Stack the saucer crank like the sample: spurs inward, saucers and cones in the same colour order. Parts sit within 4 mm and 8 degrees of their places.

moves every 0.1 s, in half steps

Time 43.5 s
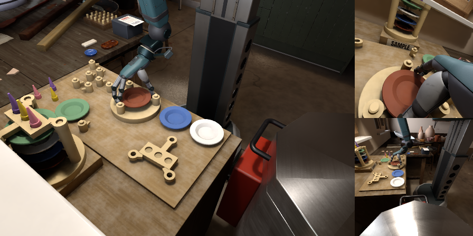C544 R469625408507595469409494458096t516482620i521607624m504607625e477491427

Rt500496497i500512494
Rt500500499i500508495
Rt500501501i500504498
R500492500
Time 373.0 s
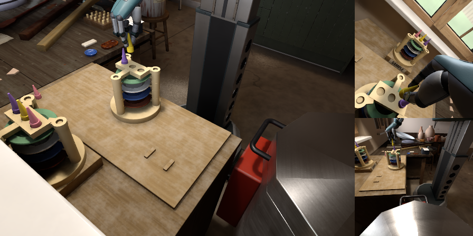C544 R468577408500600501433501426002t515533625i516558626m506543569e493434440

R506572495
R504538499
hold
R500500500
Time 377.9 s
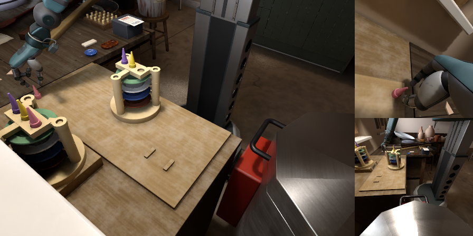C544 R381622416501600501409501460013t515527625i515567626m506544574e459501454

R502554487
R502534496
hold
hold
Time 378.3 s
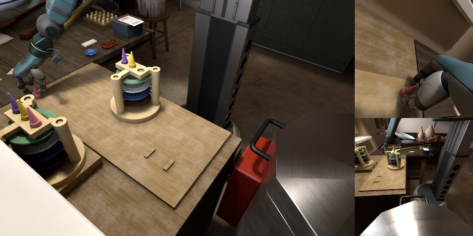C544 R381628415500600500409501459013t515527625i515567626m506544574e460510454

Rt500506500i500494500
R500500500
Rt500506500i500494500
Rt500506500i501493500
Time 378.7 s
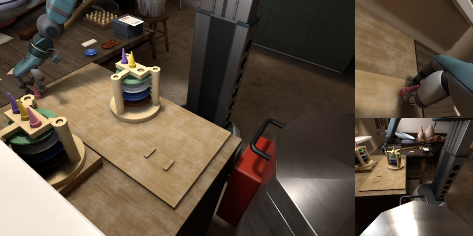C544 R381628415500600500409500459004t515533625i515561626m506543574e461510454

Rt500505500i501494500
Rt500501499i500497499
Rt501504498i501495498m500500499
Rm500500497
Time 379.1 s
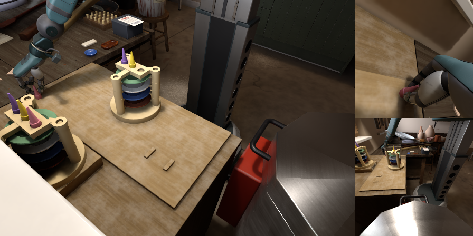C544 R381628415500600500409500459003t515533624i516558626m506544574e461510454

Rt501507499i501494499
Rm500500497
hold
Rm500500497
hold
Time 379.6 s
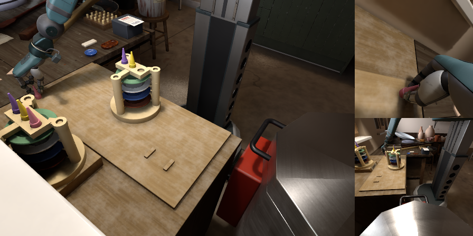C544 R381627415500600500409500459002t515534625i516558626m506544569e460510454

R501498499
R507474499500498500500
R519448497
R552432492500496500500
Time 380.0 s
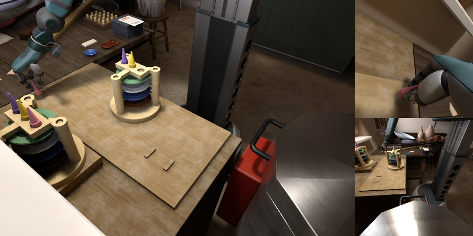C544 R384620414500600500409500458002t515534625i516558626m506544568e459502453

R584430490500492500500
R601432488500490500500
R607432488501490499500
R607434488500488497500
